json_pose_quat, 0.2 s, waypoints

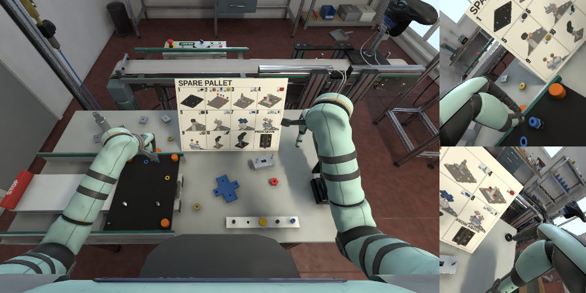R 458 -250 240, 0 0 -100, 94 -34 0, 81, tips 13 -10 103, 18 89 104, 3 90 105. L 462 242 122, -1 0 -100, -100 7 1, 0, tips 13 -32 104, 14 -44 105, 5 -37 58. Base. Head 0 54. Camera 76 0 717, 57 0 -82, 0 -100 0
{"right": {"position": [0.458, -0.250, 0.240], "rotation": [0.002, 0.818, 0.576, 0.000], "gripper": 0.081, "thumb": [0.013, -0.010, 0.103], "index": [0.018, 0.089, 0.104], "middle": [0.003, 0.090, 0.105]}, "left": {"position": [0.462, 0.242, 0.122], "rotation": [0.003, 0.682, -0.731, -0.001], "gripper": 0.000, "thumb": [0.013, -0.032, 0.104], "index": [0.014, -0.044, 0.105], "middle": [0.005, -0.037, 0.058]}, "base": [0.000, 0.000, 0.000], "head": [0.001, 0.948]}

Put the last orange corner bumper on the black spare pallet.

{"right": {"position": [0.457, -0.250, 0.241], "rotation": [0.003, 0.818, 0.576, 0.000]}, "left": {"position": [0.492, 0.252, 0.130], "rotation": [0.003, 0.598, -0.802, -0.001], "gripper": 0.017, "thumb": [0.013, -0.016, 0.104], "index": [0.013, -0.062, 0.105], "middle": [0.005, -0.036, 0.060]}}
